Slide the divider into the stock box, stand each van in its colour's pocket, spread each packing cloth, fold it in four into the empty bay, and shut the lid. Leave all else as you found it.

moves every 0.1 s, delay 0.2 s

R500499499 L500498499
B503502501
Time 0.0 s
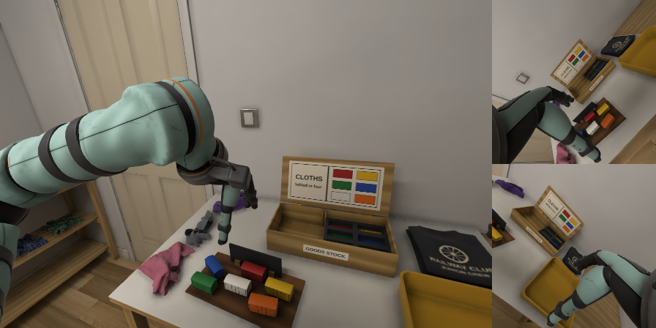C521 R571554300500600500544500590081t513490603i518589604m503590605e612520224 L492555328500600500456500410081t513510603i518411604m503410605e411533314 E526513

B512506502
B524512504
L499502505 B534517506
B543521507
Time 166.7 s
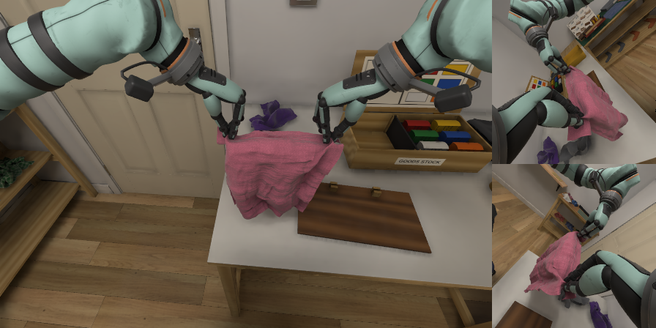C547 R533564324499600500405499532000t512534605i518542606m502540605e612537275 L490564328500600500401500484000t512463605i519455606m504464604e402541298 E505538

hold
hold
hold
hold
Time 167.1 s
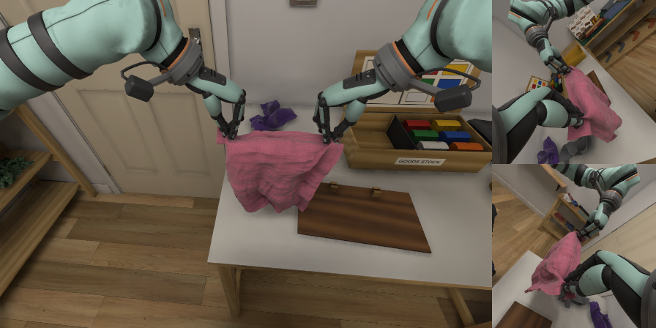C547 R533564324499600500405499532000t512534605i518542606m502540605e612537275 L490564328500600500401500484000t512463605i519455606m504464604e402541298 E505538

hold
hold
hold
hold
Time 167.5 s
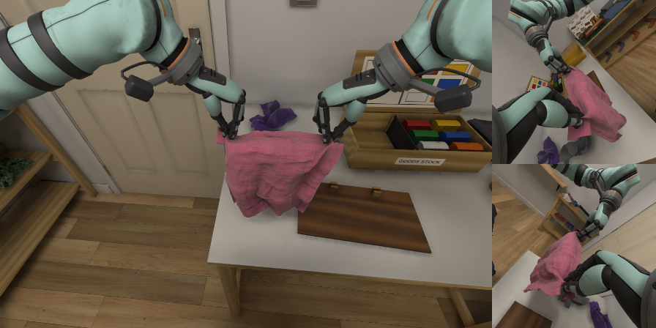C547 R533564324499600500405500532000t512534605i518542606m502540605e612537275 L490564328500600500401500484000t512463605i519455606m504464604e402541298 E505538

hold
hold
hold
hold
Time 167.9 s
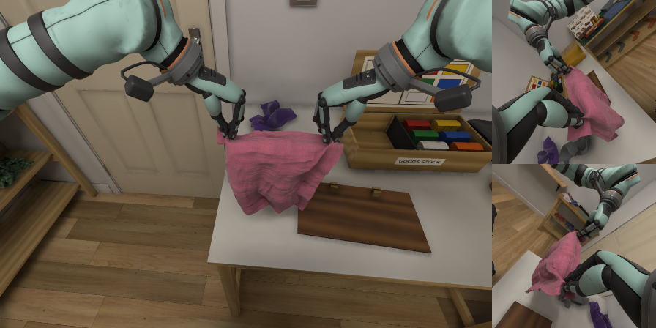C547 R533564324499600500405500532000t512534605i518542606m502540605e612537275 L490564328500600500401500484000t512463605i519455606m504464604e402541298 E505538

hold
hold
hold
hold
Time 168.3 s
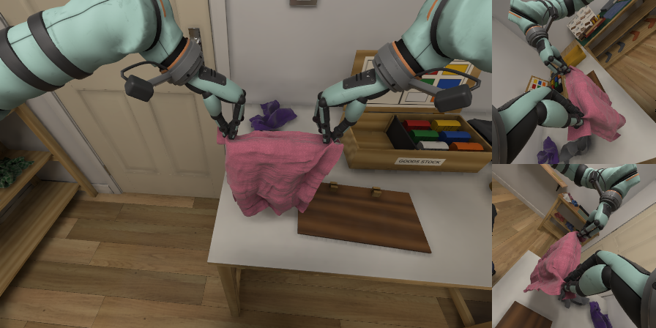C547 R533564324499600500405500532000t512534605i518542606m502540605e612537275 L490564328500600500401500484000t512463605i519455606m504464604e402541298 E505538

hold
hold
hold
hold
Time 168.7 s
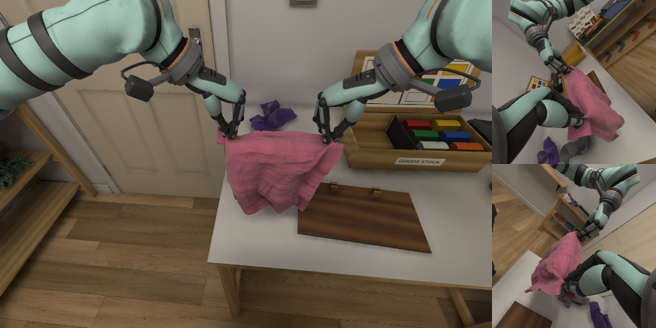C547 R533564324499600500405500532000t512534605i518542606m502540605e612537275 L490564328500600500401500484000t512463605i519455606m504464604e402541298 E505538

hold
hold
hold
hold
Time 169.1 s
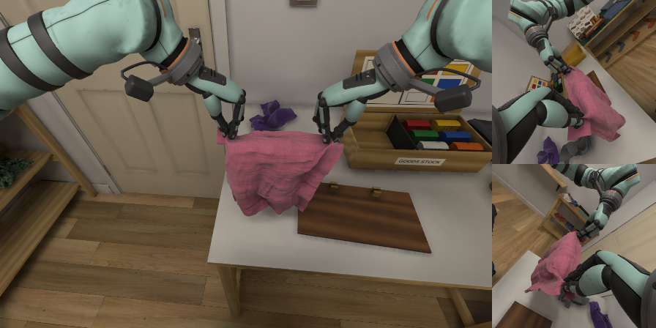C547 R533564324499600500405500532000t512534605i518542606m502540605e612537275 L490564328500600500401500484000t512463605i519455606m504464604e402541298 E505538

hold
R500501493 L498501493
R499503486 L497504485
R498506477 L497507476501499501500
R497509469 L496509470
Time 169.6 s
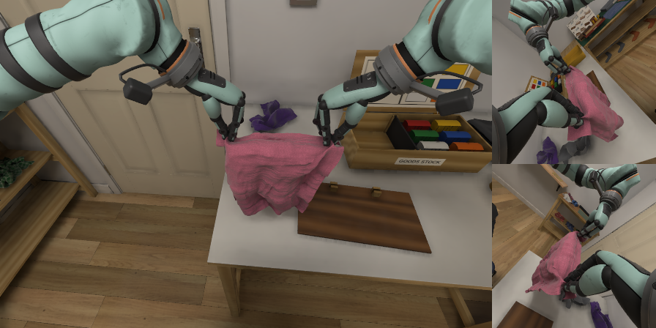C547 R533565321499600500405500532000t512534605i518542606m502540605e613537274 L490565325500600500401500484000t512463605i519455606m504464604e401541297 E505538

R496510465 L496510466
R496511464500500499500 L496511464499499500500
R496513465 L495514464
R496516466 L495516465
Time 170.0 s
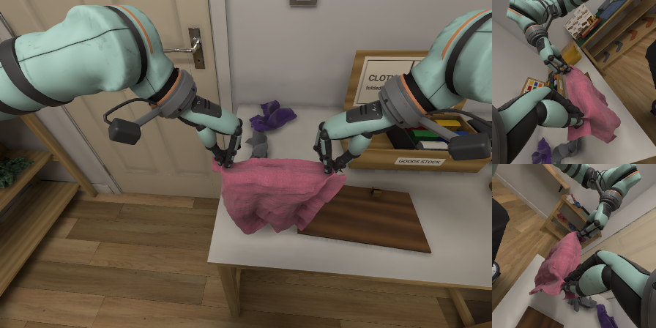C547 R531570307500600501405500532000t512534605i518542606m502540605e618537268 L488570311500600501401500483000t512463605i519455606m504464604e395541294 E505538

R496520468499499500500 L496520468
R497524472 L497524472
R498529477 L497529476
R498532481 L498532481
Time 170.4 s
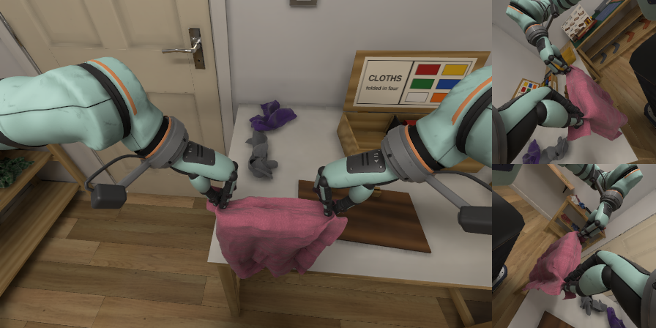C547 R530577295500600501405500532000t512534605i518542606m502540605e620538265 L487578299500600501402500483000t512463605i519455606m504464604e392542292 E505538

R498531486500499500500e501522501 L498530487500499500500
R497529490500498499500e499560505 L498529491
R499529494500500500500e493589499 L499530493e500529499
R501533497e494572490 L500533495e500533498
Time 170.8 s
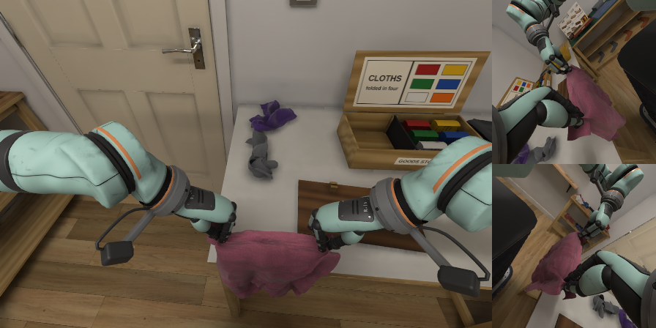C547 R529593288501600500405501530000t512534605i518542606m502540605e622554265 L486593292500600500402500482000t512463605i519456606m504464604e390552291 E505538

R501536498e496543487 L500535497e500531495
R500536498e497530486 L499536498e500530493
R500536498e497527485 L498537498
R500536498e496527485 L499537498
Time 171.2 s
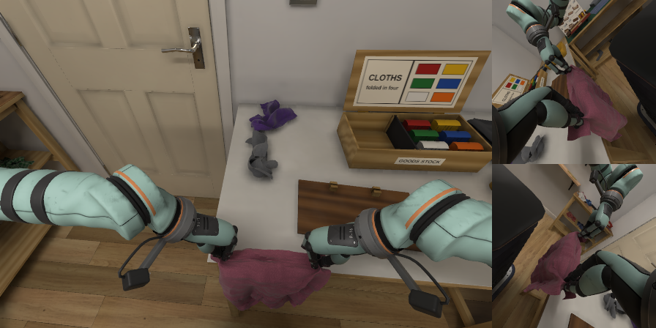C547 R529607287500600500405500531000t512534605i518542606m502540605e620575261 L486607291500600500402500482000t512463605i519456606m504464604e390563289 E505538

R500536500 L499536500
R501536502 L499536502
R502532508 L500532509
R503524520 L502524519
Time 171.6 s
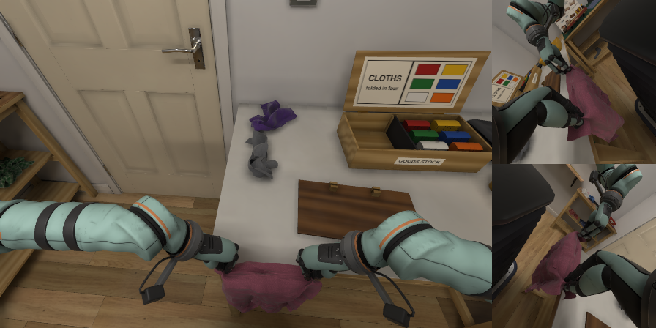C547 R529623288500600500405500531000t512534605i518542606m502540605e618587254 L486624291500600500402500482000t512463605i519455606m504464604e390575285 E505538

R503515529i497479489 L503515529
R504506534 L503507535
R505501537 L503501537
R505499538 L503499537
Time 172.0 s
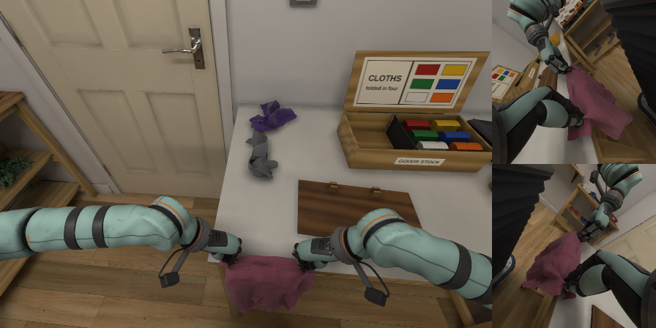C547 R530634299500600500405500531000t512534605i518542606m502540605e615592256 L487634303500600500402500482000t512463605i519455606m504464604e393581286 E505538

R504498534 L503498534
R503497526 L502498527
R502497517 L501498517
R502497508 L500497507
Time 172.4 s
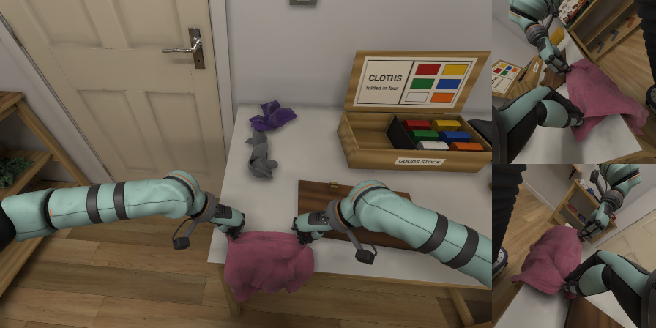C547 R532634312500600499405500531000t512534605i518542606m502540605e611591261 L489634316500600500402500482000t512463605i519455606m504464604e397579289 E505538

hold
hold
L499498500
hold
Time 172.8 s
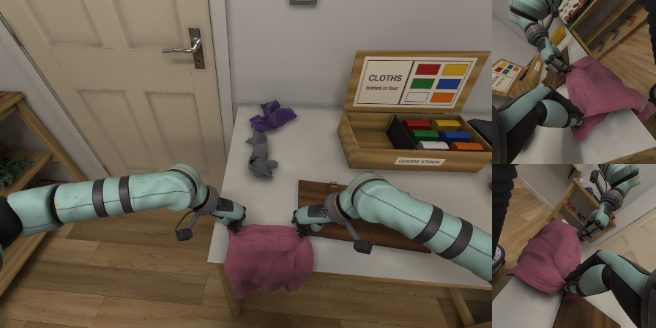C547 R532634316500600500405500531000t512534605i518542606m502540605e610590263 L489634319500600500402500482000t512463605i519455606m504464604e399578291 E505538

hold
hold
hold
hold
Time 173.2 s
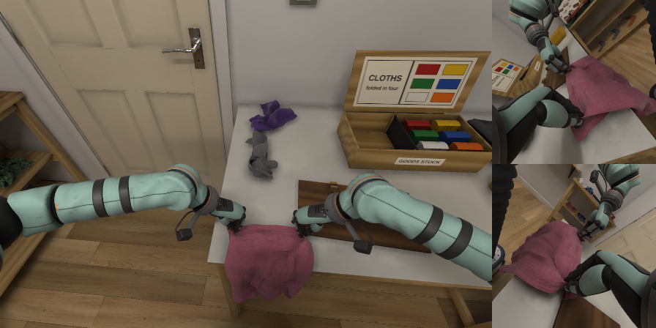C547 R532634316500600500405500531000t512534605i518542606m502540605e610591263 L489634319500600500402500482000t512463605i519455606m504464604e399579291 E505538

hold
hold
hold
hold
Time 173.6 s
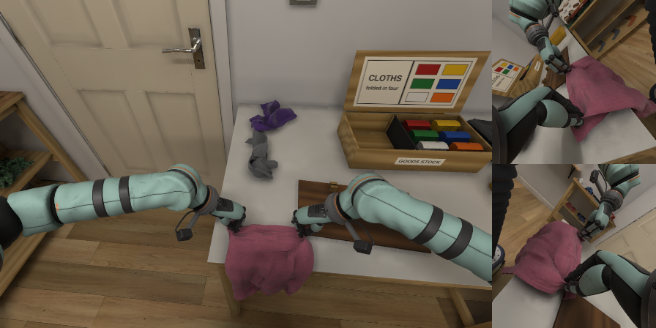C547 R532634316500600500405500531000t512534605i518542606m502540605e610591263 L489634319500600500402500482000t512463605i519455606m504464604e399579291 E505538

hold
hold
hold
hold
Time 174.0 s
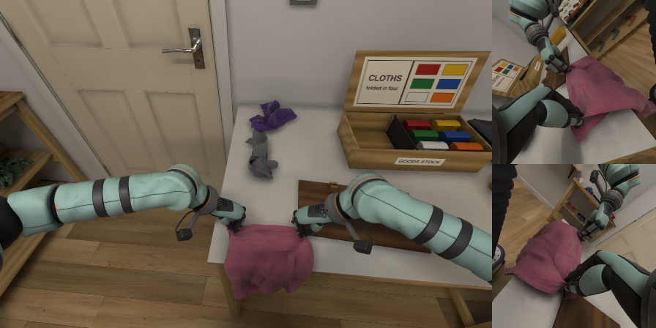C547 R532634316500600500405500531000t512534605i518542606m502540605e610591263 L489634319500600500402500482000t512463605i519455606m504464604e399579291 E505538

hold
hold
hold
hold
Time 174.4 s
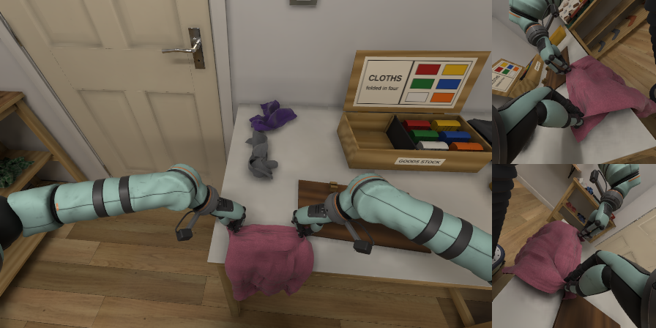C547 R532634316500600500405500531000t512534605i518542606m502540605e610591263 L489634319500600500402500482000t512463605i519455606m504464604e399579291 E505538

hold
hold
hold
R501497509e495502504 L501498509
